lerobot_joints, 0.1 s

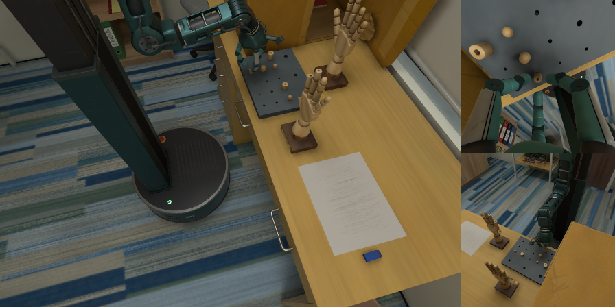R joints -2 -8 107 20 -64 149, 395 45 822, 0 0 -100, -86 -51 0, 31, tips 0 -24 153, 21 12 153, -21 12 152. Torso joints 753. Base. Camera 163 -687 1512, 8 48 -87, 97 -23 -3
{"j1.pos": -2.2, "j2.pos": -7.6, "j3.pos": 107.1, "j4.pos": 19.6, "j5.pos": -64.4, "j6.pos": 148.6, "grip.pos": 21, "thumb_x.pos": 0.0, "thumb_y.pos": -23.9, "thumb_z.pos": 152.9, "index_x.pos": 20.7, "index_y.pos": 11.9, "index_z.pos": 152.6, "middle_x.pos": -20.9, "middle_y.pos": 12.1, "middle_z.pos": 152.0, "t1.pos": 752.6, "forward.pos": 0.0, "left.pos": 0.0, "turn_left.pos": 0.0}

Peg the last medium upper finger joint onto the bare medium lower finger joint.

{"j1.pos": -2.1, "j2.pos": -7.6, "j3.pos": 106.3, "j4.pos": 19.9, "j5.pos": -63.6, "j6.pos": 148.3, "grip.pos": 20, "thumb_x.pos": 0.0, "thumb_y.pos": -21.0, "thumb_z.pos": 152.9, "index_x.pos": 18.3, "index_y.pos": 10.2, "index_z.pos": 152.6, "middle_x.pos": -19.4, "middle_y.pos": 10.9, "middle_z.pos": 152.4, "t1.pos": 752.5, "forward.pos": 0.0, "left.pos": 0.0, "turn_left.pos": 0.0}
